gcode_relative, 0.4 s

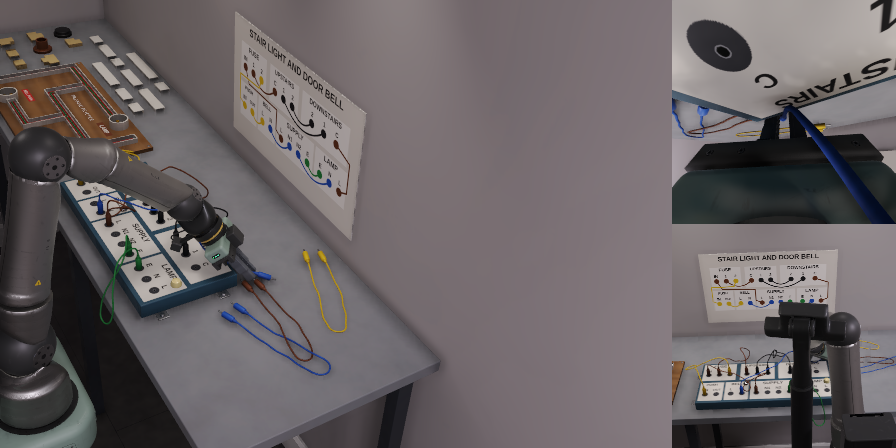R 526 15 17, 52 -33 -79, 53 85 -1, 12. Base. Camera -151 -1177 1168, 49 64 -59, 83 -55 9

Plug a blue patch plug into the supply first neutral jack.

G91 G1 X-0.3 Y0.1 Z-0.9 A-0.1 B-0.1 C-0.3 S0.3
